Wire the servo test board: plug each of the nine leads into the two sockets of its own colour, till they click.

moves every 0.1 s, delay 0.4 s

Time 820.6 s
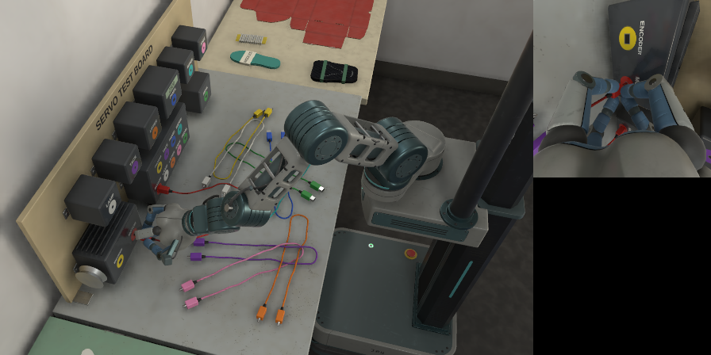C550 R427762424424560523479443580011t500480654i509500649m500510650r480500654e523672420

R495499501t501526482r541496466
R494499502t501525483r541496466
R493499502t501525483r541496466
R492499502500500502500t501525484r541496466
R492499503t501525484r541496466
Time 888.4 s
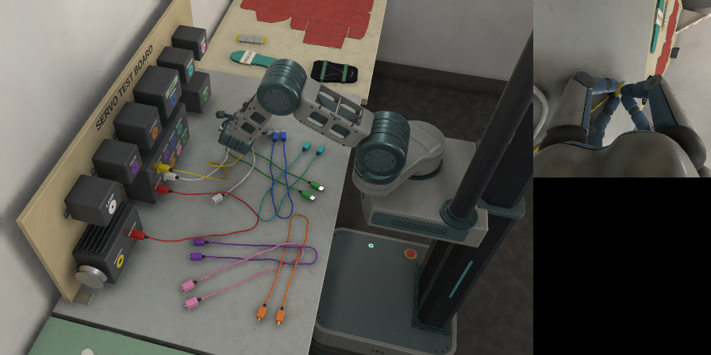C550 R498772544522553582578441518013t500479655i510500650m500510650r481500655e509682467

R498476494
R499480495
R499488497
hold
hold
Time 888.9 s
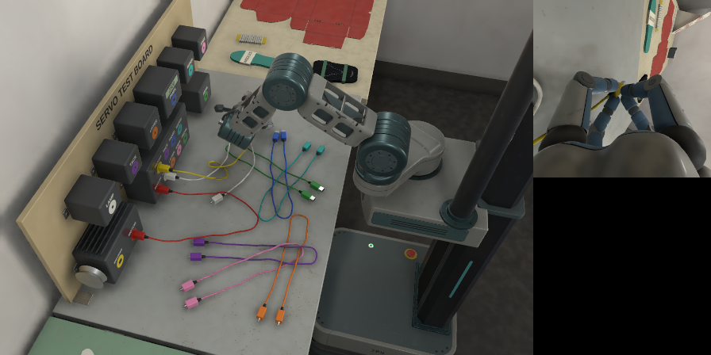C550 R498763542522553582579441518012t500479655i510500650m500510650r481500655e512677464

hold
R498491494499498500500
R495481487497495500500
R492471479494493501500
R490465473493491502500
R487464464493489502500t500517491i486500491m500486491r525499485
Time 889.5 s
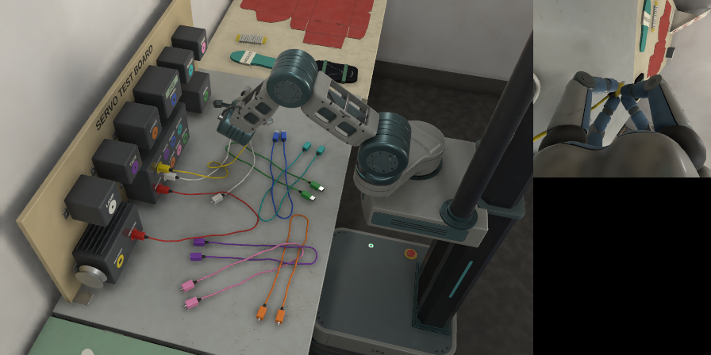C550 R498759541522553582578441518012t500479655i510500650m500510650r481500655e514673463

R484466456493486501500t500520489i481500487m500482487r529499481
R481474449494484500500t500524486i477500482m500477483r534499476
R480481447496483500500t500526483i473500478m500474478r538499471
R479487445497483500500t500529480i470500473m500470474r541499466
R478489444497483500500t500530479i469500471m500469472r542499463
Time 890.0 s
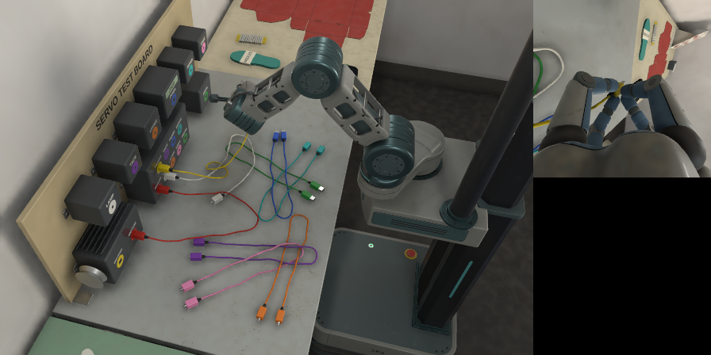C550 R491743526507562578575446537012t500479655i509500650m500509650r481500655e532656451

R479491443497483500500t500526483i474500477m500474478r538499470e521497477
R479492443498482500500t500521488i480500484m500480485r531499478
R479494443499482500500t500516492i486500491m500487491r524499485
R478496443499482500500t500512495i492500495m500493496r518498490
R478498443499482501500t500512494i492500495r518498490
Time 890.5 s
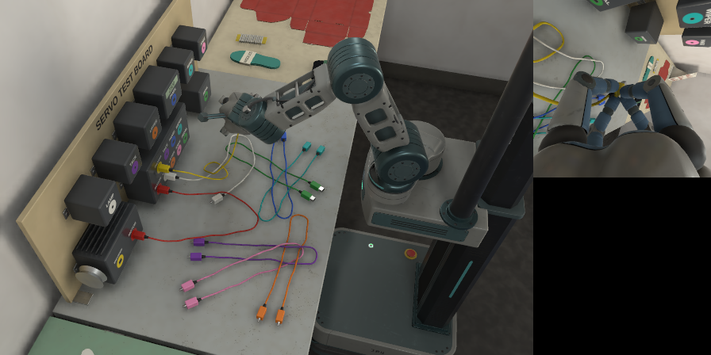C550 R479734497483568571559449563010t500480654i508500650m500508649r482500654e545651438

R478499442499482501500m500492495r518498490
R478502443499482501500r519498489
R479505443500482501500r519498489
R480508443501481502500t500515492i488500492m500489492r521498487
R479510443502481503500t500513493i491500494m500491494r519498489
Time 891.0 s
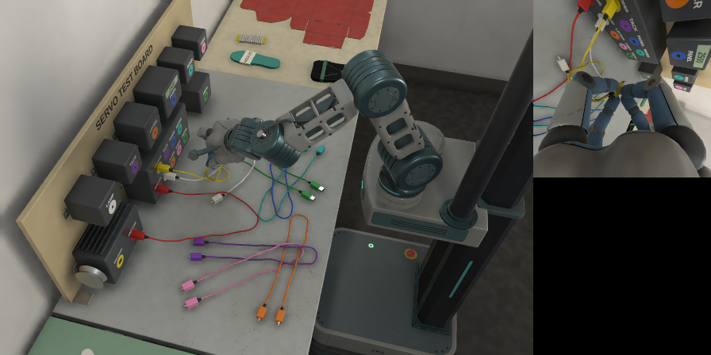C550 R468732469463569562538450578012t500479655i509500650m500510650r481500655e550651430

R480513444502482505500t500515492i489500492m500489493r521498487
R481517444502482506500t500518490i484500488m500484489r526498483
R481519444503482506500t500522487i479500484m500480485r531498478
R481521446503483507500t500525485i475500481m500476481r535498474
R480522452502484507500t500528482i472500476m500472477r539498469
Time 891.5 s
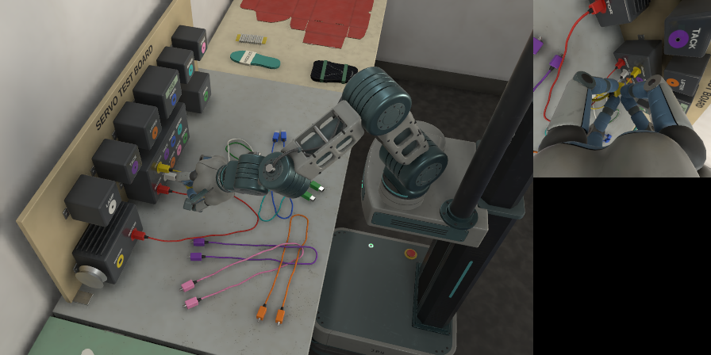C550 R455735435440566545509449586012t500479655i509500650m500510650r481500655e548656419

R480523460501486506500t500531479i469500471m500469472r542498464
R478524475500490505500r542498464
R476525488500494503500t500530480r542498464
R474526499r542498464
R474525506500498501500r542498464
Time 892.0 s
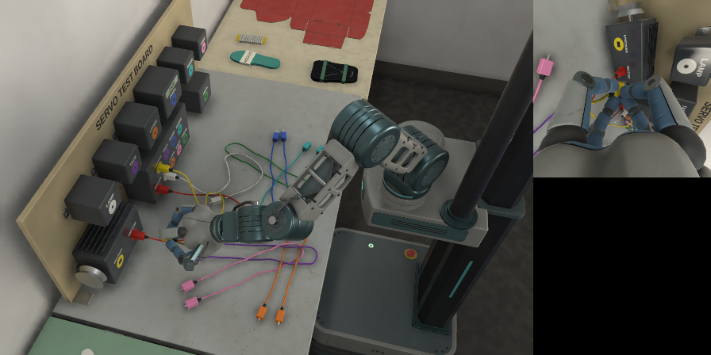C550 R445745408424557529490445583011t500479654i508500649m500509649r482500654e543664409

R477521508r541498464
R480516507r541498464
R483510505499500500500t501528481i471500474m500472475r539498467
R486505505t501524486i477500482m500477482r534497475
R493502503t501519490i483500488m500483488r527497482
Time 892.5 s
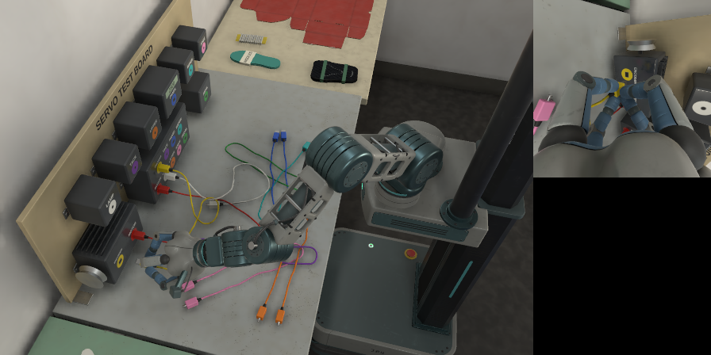C550 R432758402418554522484444581010t500479654i508500649m500508649r482500654e532676406

Rt501514494i490500494m500490494r520497488
R500500500t501513494i492500495m500493495r517497490
Rt501513494m500492495r518496490
Rr518496490
R498498501498500501500r518496490
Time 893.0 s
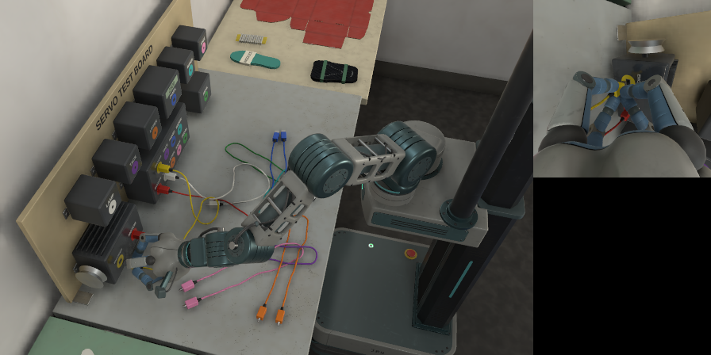C550 R424763404418554521484444582011t500479654i508500650m500509649r482500654e526682408

R496497502496500503500r518496490
R495497502r518496490
R496499501r518496490
R496500500r518496490
R496499501r518496490
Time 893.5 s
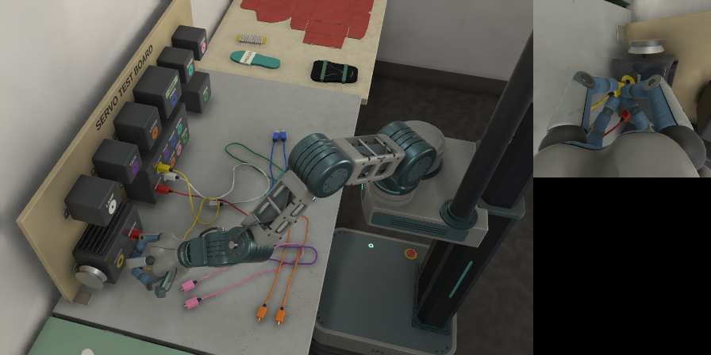C550 R423763404418553520484445582013t500478655i509500650m500510650r481500655e525682409

R496499501r518496490
R494499502t501517491i486500491m500486491r524496486
Rt501521488i482500486m500481487r529496481
Rt501524486i477500482m500477483r533496477
Rt501527483i474500477m500474478r537496471
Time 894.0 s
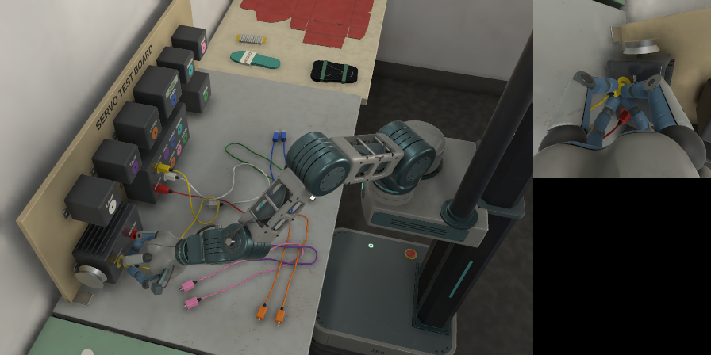C550 R421762405417552519486447583013t500478655i509500650m500510650r481500655e524682410

Rt501529481i470500474m500470474r540497467
Rt501531479i469500472m500469472r542497465
R494499502t501530479i469500472r541497465
R492499502501500501500t501530479r541497465
R490499503t501530480r541497465
R491499502t501530480r541497465
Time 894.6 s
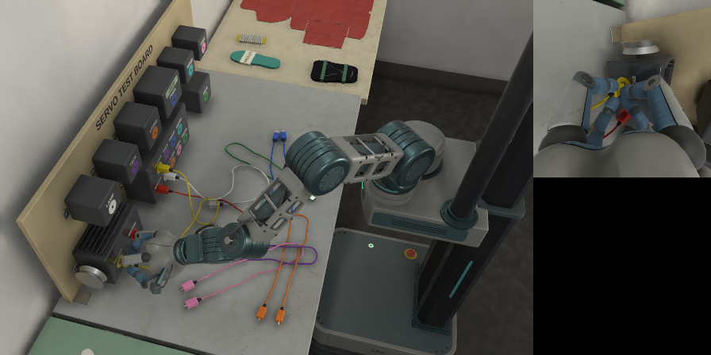C550 R421762405417553519485447583010t500479654i508500649m500509649r482500654e524682410

R489498503t501530480r541497465
R487499504t501530480r541497465
R486499504r542500464
R485499504e496508503
hold
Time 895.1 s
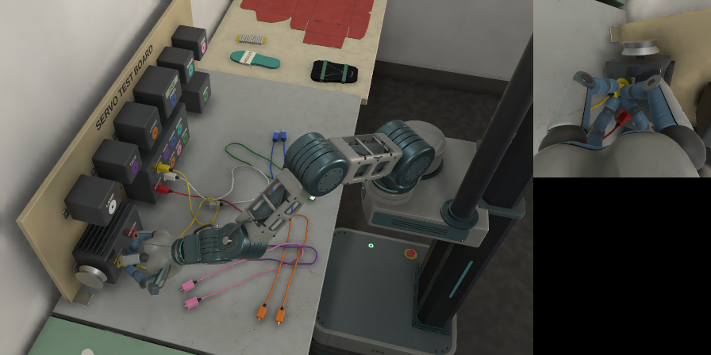C550 R420762405417553519485446583010t500480654i508500649m500509649r482500654e523683410

hold
hold
R494499501500500501500
R499499500t500523486i476500480m500476480r534500475
R500500500t500508496i491500494m500491494r513500493
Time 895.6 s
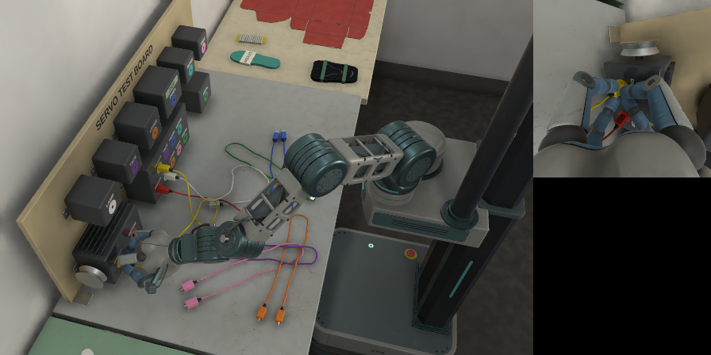C550 R418762406418553519484446583010t500480654i508500649m500509649r482500653e523684411

R500500500501500502500t500499500i501500500m500501500r499500500
R500500499501500504500t500497500i503500500m500503500r497500500
R501501498501500505500t500496500i504500500m500504500r496500500
R502501498501500505500t500490502i515500504m500514504r489500502
R504501498501501504500t500487503i518500506m500517506r486500503
R506500498501501503500t500493502i517500505m500517505r485500503
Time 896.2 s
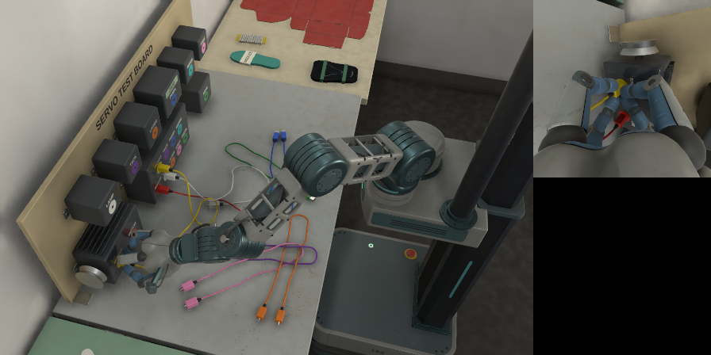C550 R419762406417552520485445582015t500477654i510500650m500511650r480500654e524684410

R509499498501500503500t500498501i512500504m500511504r493500502
R515497497500500500500m500507502r499500501
R520493496500500497500t500503500i501500501m500501501r504500500
R526486495500500495500t500499500i501500500m500501500r501500500
R530482495501498494500t500506498i489500497m500489497r510500497
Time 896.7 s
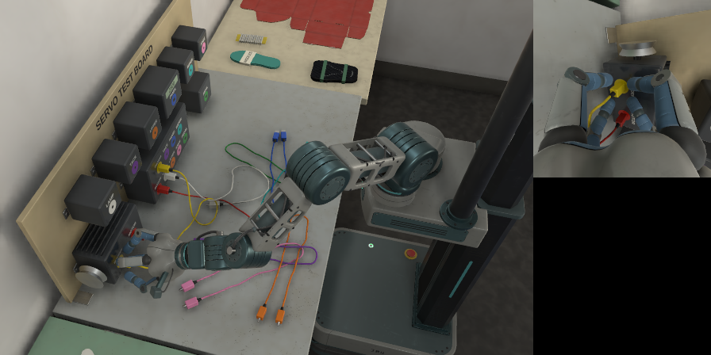C550 R420762405414546521490443581043t500465657i527500655m500527655r467500657e525686407

R535484498502490494500t500501500i499500500m500499500r502500500
R539492504502481495500t500507498i489500496m500490496r512500496
R538501511502474497500t500498501i503500501m500503501r498500501
R535508513502471499500t500505498i492500497m500492497r509500497
R532510513501470499500t500497502i507500503m500506503r495500503
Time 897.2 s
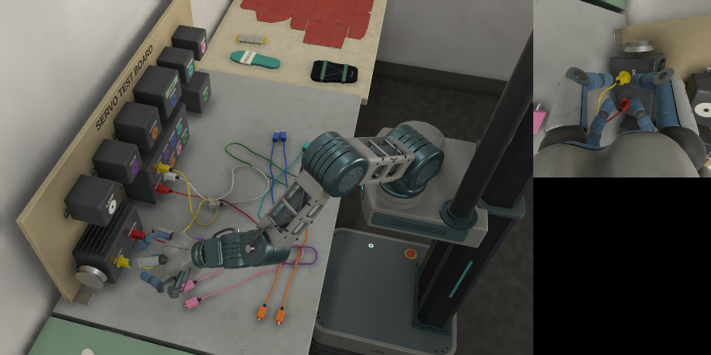C550 R434756401416550518483443580040t500469656i528500656m500528656r469500656e536672408

R530509512501472499500i506500502r495500502
R525507511501476500500
R520506508500479501500
R515504506500484500500
R511502506499488500500
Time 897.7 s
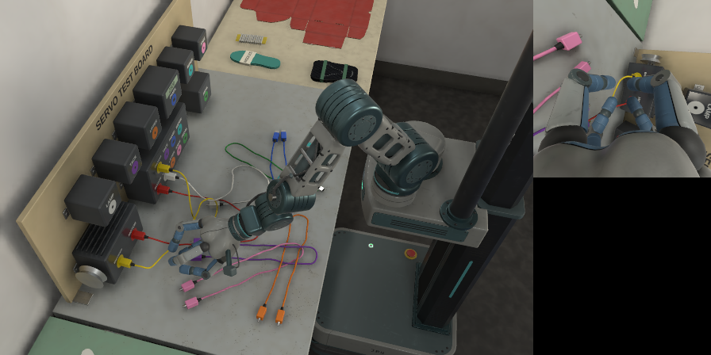C550 R453758405418554480447441561037t500471656i526500656m500526656r473500656e534657430

hold
R501501502
R500500500500499500500
hold
R499500499
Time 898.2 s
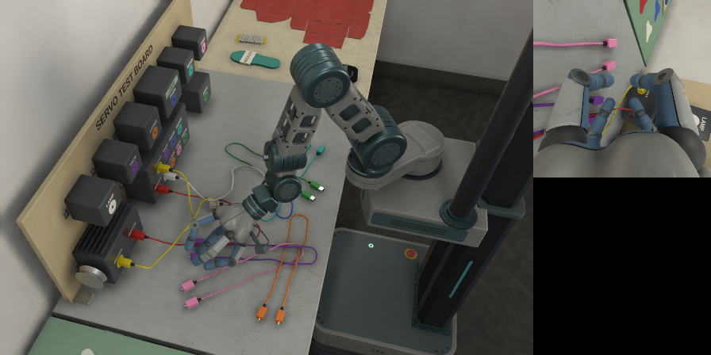C550 R463761408427554458432440542043t500468658i531500657m500531658r469500657e524656446

R494505491
R490509483
R488512478500499500500
R487513479
R490513484
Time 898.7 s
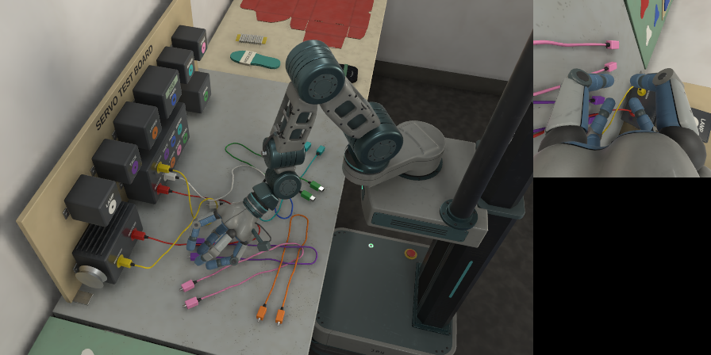C550 R462761408427553457432440542044t500468658i531500657m500531658r469500657e523656446

R493512490
R496511495
R497511497
R499507498
R500503500t500506500i496500500m500495500r505500500
